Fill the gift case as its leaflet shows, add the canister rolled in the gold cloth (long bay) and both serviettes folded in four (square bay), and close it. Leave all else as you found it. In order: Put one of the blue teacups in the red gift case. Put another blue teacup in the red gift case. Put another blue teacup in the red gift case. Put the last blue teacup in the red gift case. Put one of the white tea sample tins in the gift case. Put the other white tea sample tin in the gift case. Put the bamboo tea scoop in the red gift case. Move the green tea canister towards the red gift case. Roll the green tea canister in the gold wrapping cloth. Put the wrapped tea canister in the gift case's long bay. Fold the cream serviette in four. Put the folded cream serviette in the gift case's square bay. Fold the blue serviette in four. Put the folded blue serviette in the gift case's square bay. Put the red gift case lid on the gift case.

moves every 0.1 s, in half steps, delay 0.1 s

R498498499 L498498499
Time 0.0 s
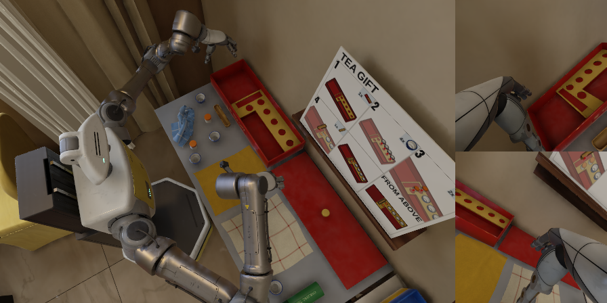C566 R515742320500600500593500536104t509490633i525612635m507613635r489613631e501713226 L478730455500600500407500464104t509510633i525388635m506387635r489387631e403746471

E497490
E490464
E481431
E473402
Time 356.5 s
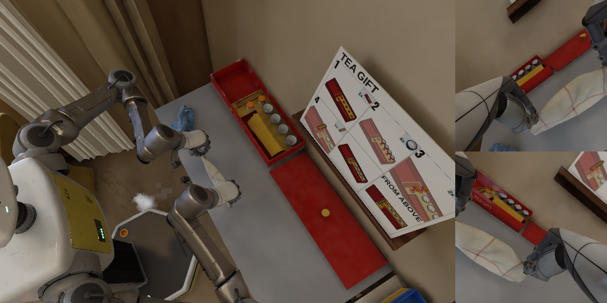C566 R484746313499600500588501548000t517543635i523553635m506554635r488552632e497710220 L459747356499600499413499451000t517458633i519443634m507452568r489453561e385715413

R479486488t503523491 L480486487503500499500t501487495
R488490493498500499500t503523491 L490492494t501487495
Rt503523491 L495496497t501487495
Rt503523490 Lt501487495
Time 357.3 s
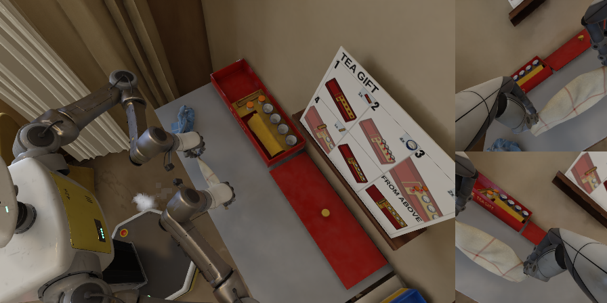C566 R480744311500600500588500548000t517543635i523553635m506554635r488552632e497710220 L456744353500600500413500451000t517458633i519442634m507452568r489453561e386716412

Rt503523491 Lt501487495
Rt503523490 Lt501487495
Rt503523490 Lt501487495
Rt503523490 Lt501487495
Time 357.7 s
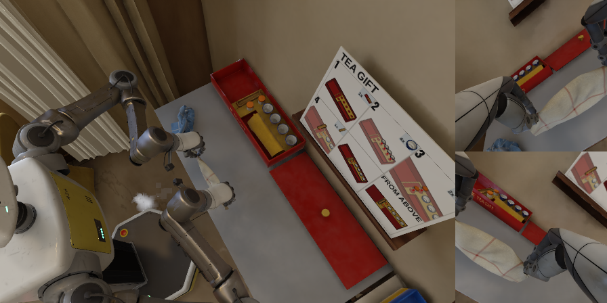C566 R480744311500600500588500548000t517543635i523553635m506554635r488552632e497710220 L456744353499600500413500451000t517458633i519442634m507452568r489453561e386716412

Rt503523491 Lt501487495
Rt503523491 Lt501487495
Rt503523491 Lt501487495
Rt503523490 Lt501487495
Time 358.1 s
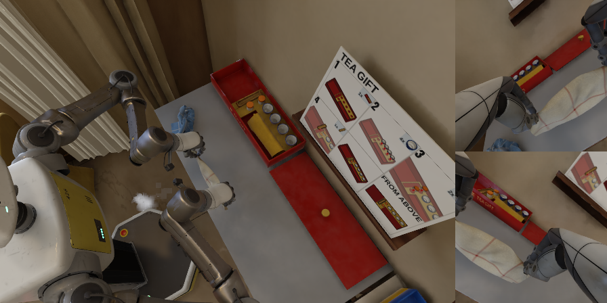C566 R480744311500600500588500548000t517543635i523553635m506554635r488552632e497710220 L456744353500600500413500451000t517458633i519442634m507452568r489453561e386716412

Rt503523490 Lt501487495
Rt503523491 Lt501487495
Rt503523491 Lt501487495
Rt503523491 Lt501487495
Rt503523490 Lt501487495
Rt503523490 Lt501487495
Rt503523490 Lt501487495
Rt503523491 Lt501487495
Rt503523491 Lt501487495
Rt503523491 Lt501487495
Rt503523490 Lt501487495
Rt503523490 Lt501487495
Rt503523491 Lt501487495
Rt503523491 Lt501487495
Rt503523491 Lt501487495
Rt503523490 Lt501487495
Rt503523490 Lt501487495
Rt503523490 Lt501487495
Rt503523491 Lt501487495
Rt503523491 L500498500t501487495
R505498503t503523491e504492497 L505498503t501487495e502490505
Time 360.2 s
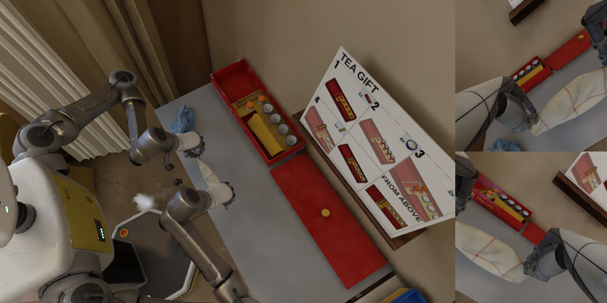C566 R480744311500600500588500548000t517543635i523553635m506554635r488552632e497710220 L456744353499600500413500451000t517458633i519442634m507452568r489453561e386716412

R516498509t503523491e505488498 L514498508t501487495
R526498515t503523490e505488503 L526498515t501487495
R533498519t503523490e505492498 L535498520t501487495
R538498522t503523490e505488503 L538496522t501487495
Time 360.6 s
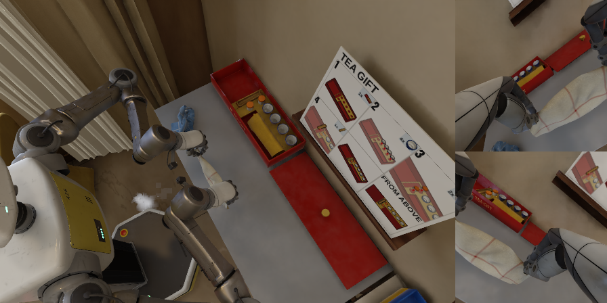C566 R483744313499600500587501548000t517543635i523553635m506554635r488552632e498708221 L459744355499600501413500451000t517458633i519442634m507452568r489453561e387714413

R538496522t503523491 L538496522t501487495
R538496522t503523491 L537496523499500497500t501487495
R538496522t503523491 L537496521t501487495
R536496522503498499500t503523491 L538496522t501487495
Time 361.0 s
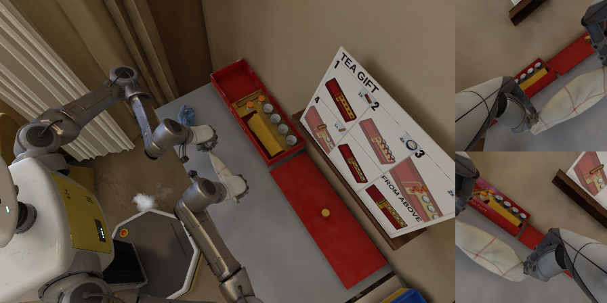C566 R492744318499600499588501548000t517543635i523553635m506554635r488552632e499706222 L468744360499600500413499451000t517458633i519442634m507452568r489453561e388711413

R537496521t503523490 L538496522t501487495
R538498522t503523490 L538496522t501487495
R538498522t503523490 L538496522t501487495
R537498521t503523491e504488514 L537496523t501487495e514486499
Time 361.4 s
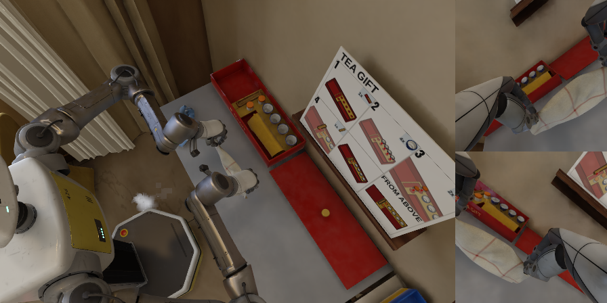C566 R501744323499600500587501549000t517543635i523553635m506554635r488552632e500705223 L477744365499600500413500451000t517458633i519442634m507452568r489453561e391710413

R537496521t503523491 L536498522t501487495
R538496522t503523491 L536498522t501487495
R537496521t503523491 L537496521t501487495
R530496517t503523490 L531496518t501487495
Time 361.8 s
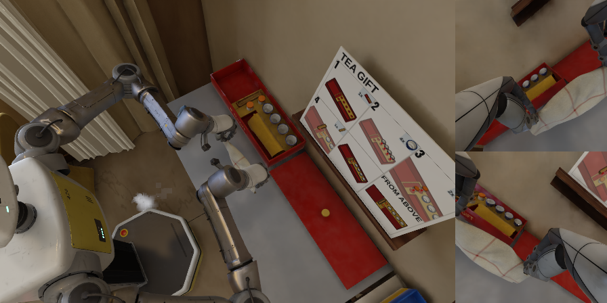C566 R510744327499600500587501549000t517543635i523553635m506554635r488552632e500702226 L485744370499600500413500451000t517458633i519442634m507452568r489453561e394707413

R521498512t503523490 L521496512t501487495
R510498506501500498500t503523490 L510496506t501487495
Rt503523491 Lt501487495
Rt503523491 Lt501487495
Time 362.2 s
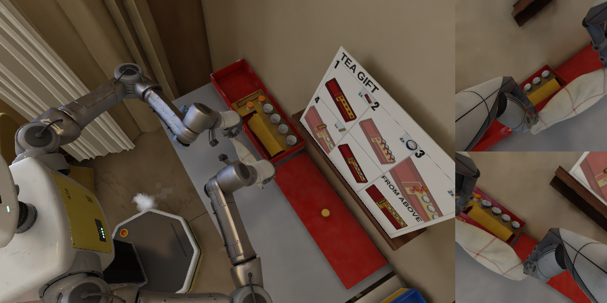C566 R515743330499600500587500549000t517543635i523553635m506554635r488552632e501702228 L491743373500600500413500451000t517458633i519442634m507452568r489453561e396706412

Rt503523491 Lt501487495
Rt503523490 Lt501487495
Rt503523490 Lt501487495
Rt503523491 Lt501487495
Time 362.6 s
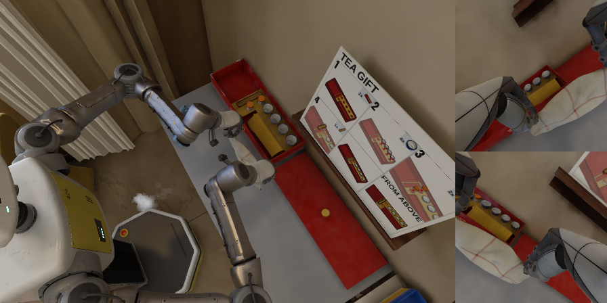C566 R515743330500600500587500549000t517543635i523553635m506554635r488552632e501702228 L491743373500600500413500451000t517458633i519442634m507452568r489453561e396707412

Rt503523491 Lt501487495
Rt503523491 Lt501487495
Rt503523490 L497500498t501487495
R495504497t503523490 L494504494t501487495
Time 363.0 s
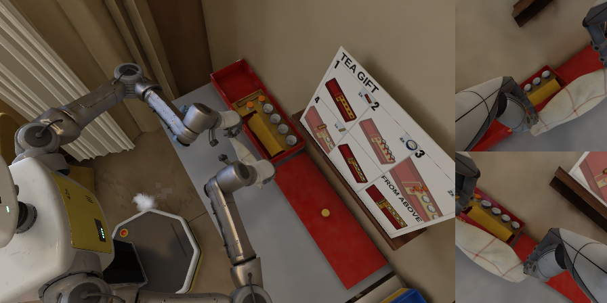C566 R515743330500600500587500549000t517543635i523553635m506554635r488552632e501702228 L491743373500600500413500451000t517458633i519442634m507452568r489453561e396707412

R491510495501500498500t503523490 L491510492501500498500t501487495
R486516492502500497500t503523491 L486516492t501487495
R483522490t503523491 L483522490502500497500t501487495
R482524488502502497500t503523491 L481524489t501487495
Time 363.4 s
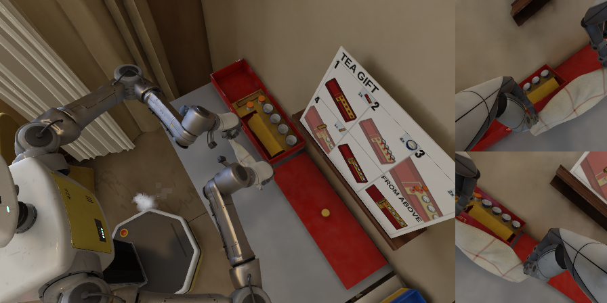C566 R513746330501600501587499549000t517543635i523553635m506554635r488552632e500704227 L489746372501600500413501451000t517458633i519442634m507452568r489453560e395708412

R482524488t503523490 L481524489502500497500t501487495
R479524488502500497500t503523490 L481524489502500497500t501487495
R479522488502500497500t503523490e495514493 L479522488502500497500t501487495e486514501
R479520488500500496500t503523491 L477520487502500497500t501487495
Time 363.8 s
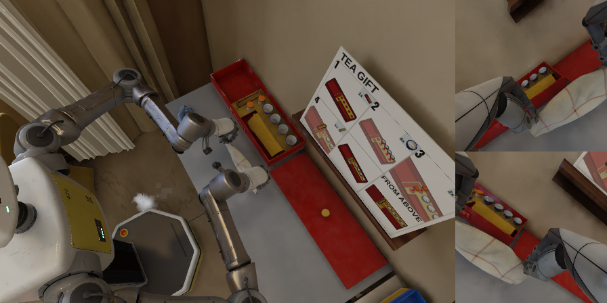C566 R510751327503600502587496549000t517543635i523553635m506554635r488552632e498708225 L486751370504600502413504451000t517458633i519442634m507452568r489453561e391713411

R477520487502500497500t503523491 L477520487503500495500t501487495
R477520487502500497500t503523491 L477520487t501487495
R478520486503500495500t503523490 L477520487502502497500t501487495
R477520487503500495500t503523490 L479520488503500495500t501487495
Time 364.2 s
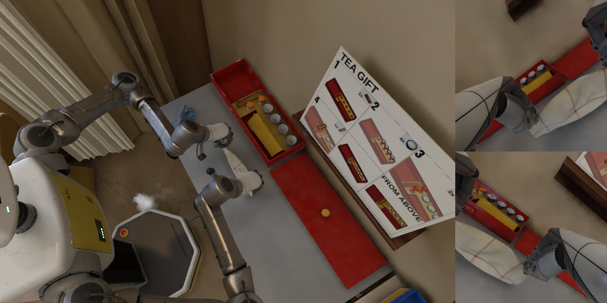C566 R506756325506600504587493548000t517543635i523553635m506554635r488552632e497712223 L481756368507600503413507451000t517457633i519442634m507452568r489453561e388717411

R477520487502500497500t503523490 L477520487t501487495
R477520487502500497500t503523491 L478520486502500497500t501487495
R477520487502500497500t503523491 L477522487502500497500t501487496
R477522487502500497500t503523491 L477520487503500495500t501487496
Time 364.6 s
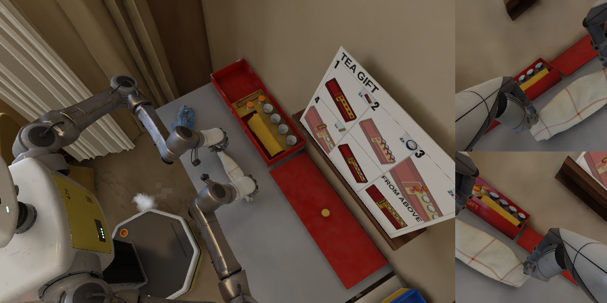C566 R501760322510599505587489548000t517543635i523553635m506554635r488552632e494717220 L477760365510599505413511451000t517457633i519442634m507452568r489453561e384721410

R477520487503500495500t503523490 L477520487t501487495
R477520487t503523490e491514491 L477520487502500497500t501487495i501513495e488512498
R477520487502500497500t503523490e492512493 L477520487502500497500t501487495
R478522486500500496500t503523490 L477520487503500495500t501487495
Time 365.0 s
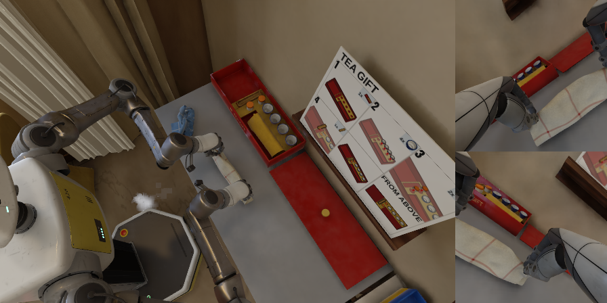C566 R496766320513599507586485548000t517543634i523551635m506553635r488552632e491721218 L472765363513599507414515452000t517457633i518442634m507452568r489453560e380726409

R477522487502500497500t502523491 L478520486t501487495
R477520487503500495500t502523491 L478522486502500497500t501487495
R477518487503500495500t502523491 L479520488503500495500t501487495
R477520487502500497500t502523491 L477520487503500495500t501486495
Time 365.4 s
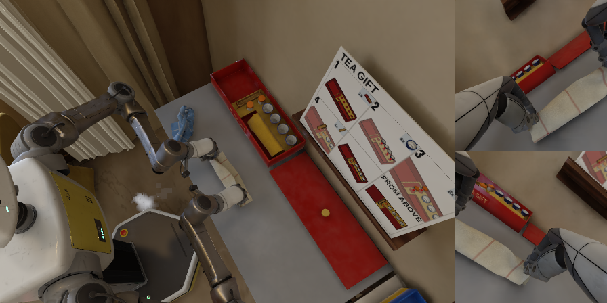C566 R492770318516598509586482548000t517543634i523552635m506553635r488552632e489725216 L468770360516598508414518452000t517458633i518443634m507452568r489453561e377729408

R479520488502500497500t502523491 L477522487502500497500t501486495
R478522486502500497500t502523491 L479522488502500497500t501486495
R477520487503500495500t502523491 L477520487503500495500t501486495
R477520487503500495500t502523491e488514493 L476518486503500495500t501486495e485512494
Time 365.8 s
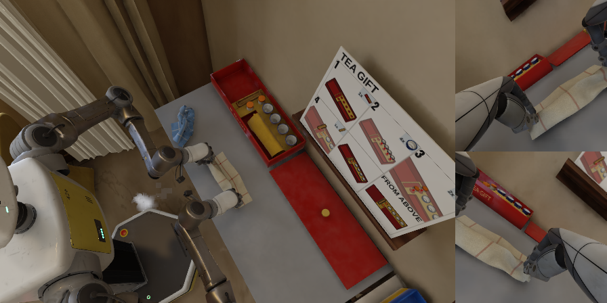C566 R488774315519598510585479548000t517543635i523552635m506553635r488552632e486729214 L464774358519598510415521452000t517457633i518443634m507452568r489453561e373733406

R476518486503500495500t502523490e491512492 L476518486503500495500t501486495
R476516486504500493500t502523490 L476518486506500494500t501486495
R474516485505500491500t502523490 L476518486505500491500t501486495
R474516485505500491500t502522491 L474516485505500491500t501486495
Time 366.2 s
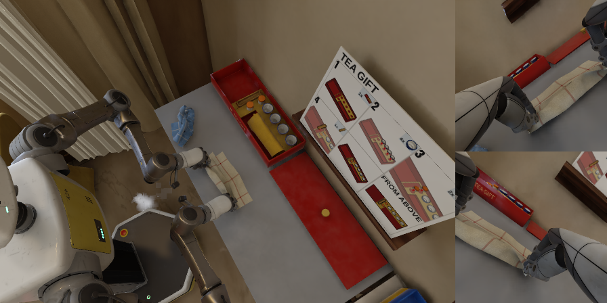C566 R483779312523596513584474547000t517544634i523553635m506553635r488552632e483733212 L459779355523596513416526453000t517457633i518443634m507452568r489453561e369737404

R474516485504500493500t502522491 L474514485505500491500t501486495
R479512488504500493500t502522491 L479510488504500493500t501486495
R484508491503500495500t502522491 L484508491502500497500t501486495
Rt502522491 L492504493501500498500t501486495
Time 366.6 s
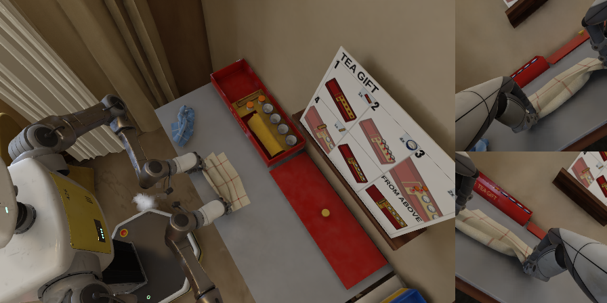C566 R478782310529594516582467546000t517544634i523553635m506553635r488552632e479737210 L454782353529594516418533454000t517457633i518442634m507452568r489453561e364741402

Rt502522491 Lt501486495
Rt502522491 Lt501486495i502513495
Rt502522491 Lt501486495
Rt502522491 Lt501487495
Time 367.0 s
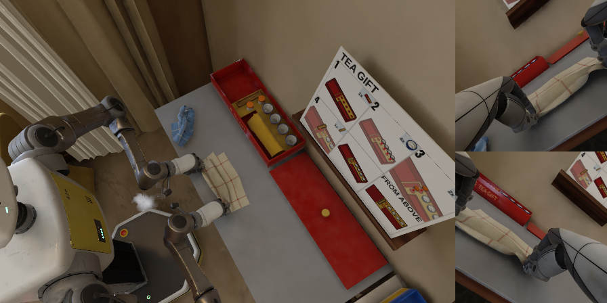C566 R478782309530594516582466546000t517544634i523553635m506553635r488552632e478738209 L453782352530594516418534454000t517457633i518443634m507452568r489453561e363741401

Rt501513495i501494498m500501499r500505500 Lt500493497i501506497m500500502r500502502
Rt499497498i502508500m500511500r500510500 Lt499504500i500494500m500501504r500501505
Rt498487500i501515501m500516501r500521502 Lt498511501i498487501m499501510r500503509
Rt497485500i502515500m500515501r500515500 Lt498513501i498486501m499501506r500501506
Rt498490501i500512500 Lt499509501i499492501m500500503r500501505
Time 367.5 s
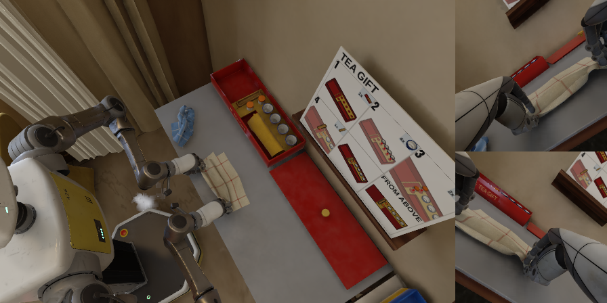C566 R478782309530594516582466546011t516537634i525563636m506566635r488567633e478738209 L453782352530594516418534454004t516464634i517434635m507453575r489456568e363741401

Rm500503500 Lm500500502r500501503
Lr500501502
Lm500500502
Lm500500502
Lt500499500m500500502
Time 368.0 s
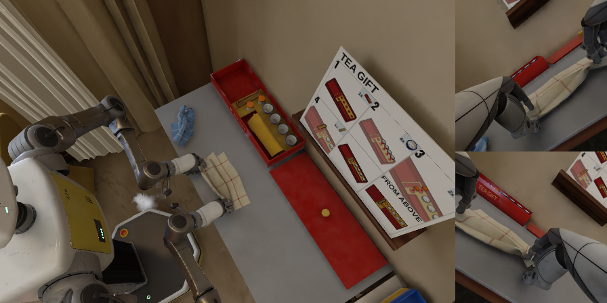C566 R478782309530594516582466546025t515530634i525571635m506571635r488571632e478738209 L453782352530594516418534454012t515469634i517429635m507453580r489457571e363741401

hold
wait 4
R496490495 L497494501
R491480491499500502500e508488498 L496490500
R494466485496498507500 L493484496499500502500
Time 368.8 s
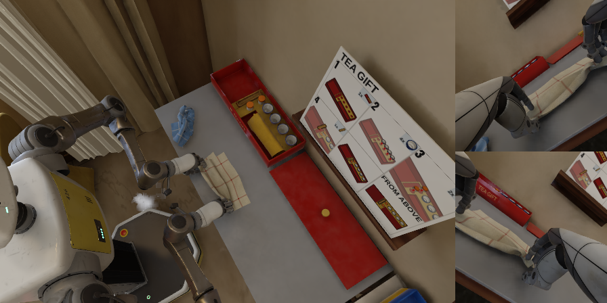C566 R477781309529594516582466546025t515531634i525571635m506571635r488571632e478738209 L453782352530594517418534454012t515469634i517429635m507453580r489457571e363741401

R501458482494498510500 L491480495e508492507
R512458479493500512500 L492480498499500502500
R523460479492500514500 L493480501498500503500
R531464478490500513500 L496480503496500507500
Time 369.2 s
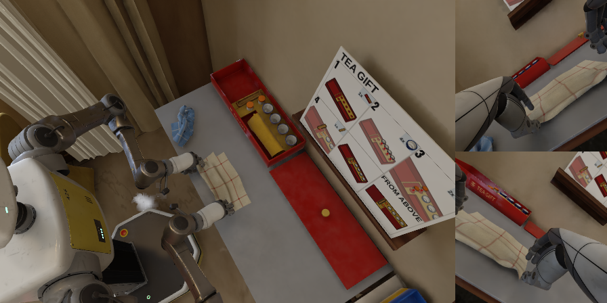C566 R478773305522597513584475548025t515531634i525571635m506571635r488571632e481733206 L452778352528595516417532454012t515469634i517429635m507453580r489457571e364740403

R532466479491500511500 L500482504495500509500
R537472479494500510500e524448477 L503484506494500510500
R541476480495500509500 L503486506494500510500
R544482479495500509500 L504486509496500511500
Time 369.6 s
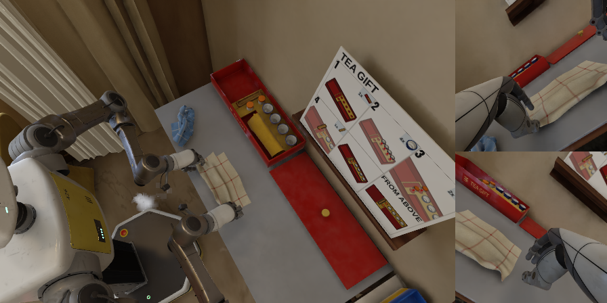C566 R486767300513599507586485549025t515531634i525571635m506571635r488571632e487723201 L452775353522597511415524453012t515469634i517429635m507453580r489457571e365738404

R545482482495500509500 L506486510495500513500
R545482482495502509500 L506486510493500512500
R546484480496502507500 L506486510494500510500
R543482481496500507500 L506486510494500510500
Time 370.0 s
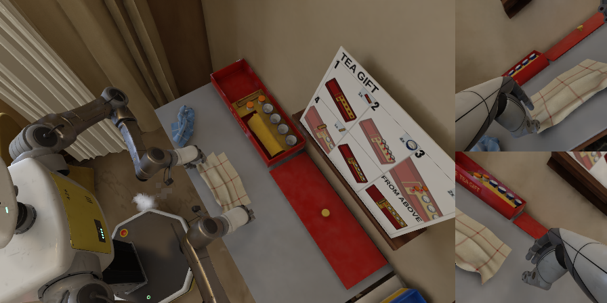C566 R496764296506600504587493549025t515531634i525571635m506571635r488571632e490713195 L453772355513599507414515452012t515469634i517429635m507453580r489457571e368734407

R540482481496500507500 L504486509494500510500
R534486485496500507500e510460487 L503488506495500509500
R526490490497500505500 L502490505497500505500
R512494495 L501494503498500503500
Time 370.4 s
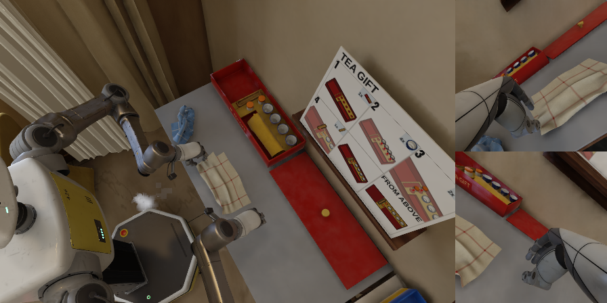C566 R504761292500600500587500549025t515531634i525571635m506571635r488571632e492703190 L454770357505600503413506452012t515469634i517429635m507453580r489457571e370731409

hold
R498496499
hold
hold
L503504499497500505500e510492503
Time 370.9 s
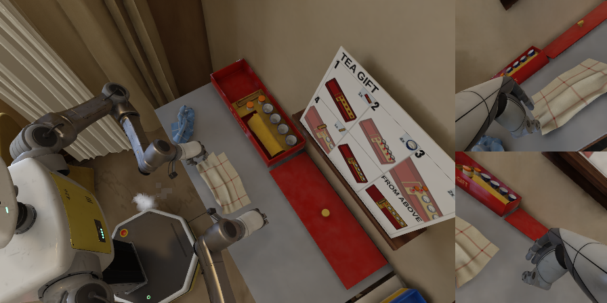C566 R505760292500600500587500549025t515531634i525571635m506571635r488571632e492702190 L454770357505600503413505452012t515469634i517429635m507453580r489457571e371730409

L506512497494498510500e520490502
L512518495490498517500e525492500
L514522496487500523500
L515522494485500523500
